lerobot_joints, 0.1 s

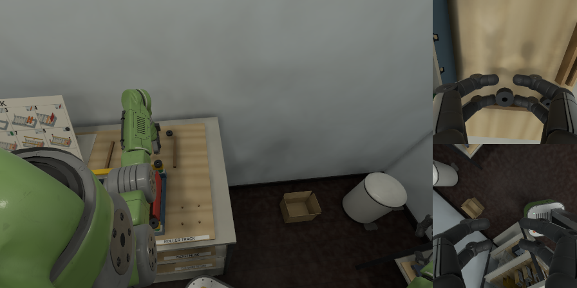R joints 32 -12 76 50 118 150 -86, 445 -422 1029, 0 0 -100, -99 14 0, 42, tips 19 -29 131, 18 29 131, -18 29 130, -18 -29 130. L joints 36 8 57 33 140 119 -41, 486 489 936, 0 1 -100, 82 57 0, 19, tips 19 18 130, 18 -17 130, -18 -21 131, -18 21 132. Torso joints 810. Base. Head 24 52. Camera 103 30 1650, 56 25 -79, 41 -91 0
{"right_j1.pos": 31.8, "right_j2.pos": -12.2, "right_j3.pos": 76.3, "right_j4.pos": 49.8, "right_j5.pos": 118.0, "right_j6.pos": 150.3, "right_j7.pos": -85.6, "right_grip.pos": 33, "right_thumb_x.pos": 18.6, "right_thumb_y.pos": -28.8, "right_thumb_z.pos": 130.8, "right_index_x.pos": 18.4, "right_index_y.pos": 29.0, "right_index_z.pos": 130.8, "right_middle_x.pos": -18.4, "right_middle_y.pos": 29.0, "right_middle_z.pos": 130.4, "right_ring_x.pos": -18.4, "right_ring_y.pos": -28.8, "right_ring_z.pos": 130.2, "left_j1.pos": 35.8, "left_j2.pos": 7.5, "left_j3.pos": 56.5, "left_j4.pos": 32.7, "left_j5.pos": 139.6, "left_j6.pos": 118.9, "left_j7.pos": -41.1, "left_grip.pos": 15, "left_thumb_x.pos": 18.8, "left_thumb_y.pos": 18.4, "left_thumb_z.pos": 130.1, "left_index_x.pos": 18.4, "left_index_y.pos": -16.5, "left_index_z.pos": 129.8, "left_middle_x.pos": -18.4, "left_middle_y.pos": -20.8, "left_middle_z.pos": 131.5, "left_ring_x.pos": -18.4, "left_ring_y.pos": 21.2, "left_ring_z.pos": 131.6, "t1.pos": 809.9, "forward.pos": 0.0, "left.pos": 0.0, "turn_left.pos": 0.0, "pan.pos": 24.1, "tilt.pos": 51.9}

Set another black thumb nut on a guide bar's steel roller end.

{"right_j1.pos": 31.8, "right_j2.pos": -12.0, "right_j3.pos": 76.3, "right_j4.pos": 49.7, "right_j5.pos": 118.0, "right_j6.pos": 150.2, "right_j7.pos": -85.6, "right_grip.pos": 33, "right_thumb_x.pos": 18.6, "right_thumb_y.pos": -28.8, "right_thumb_z.pos": 130.8, "right_index_x.pos": 18.4, "right_index_y.pos": 29.1, "right_index_z.pos": 130.7, "right_middle_x.pos": -18.4, "right_middle_y.pos": 29.7, "right_middle_z.pos": 129.9, "right_ring_x.pos": -18.4, "right_ring_y.pos": -29.2, "right_ring_z.pos": 129.6, "left_j1.pos": 41.8, "left_j2.pos": 4.2, "left_j3.pos": 61.1, "left_j4.pos": 34.2, "left_j5.pos": 137.1, "left_j6.pos": 123.1, "left_j7.pos": -42.1, "left_grip.pos": 18, "left_thumb_x.pos": 18.8, "left_thumb_y.pos": 19.4, "left_thumb_z.pos": 130.7, "left_index_x.pos": 18.4, "left_index_y.pos": -19.8, "left_index_z.pos": 131.0, "left_middle_x.pos": -18.4, "left_middle_y.pos": -19.2, "left_middle_z.pos": 130.9, "left_ring_x.pos": -18.4, "left_ring_y.pos": 19.2, "left_ring_z.pos": 131.2, "t1.pos": 809.5, "forward.pos": 0.0, "left.pos": -0.1, "turn_left.pos": 0.0, "pan.pos": 24.1, "tilt.pos": 52.0}
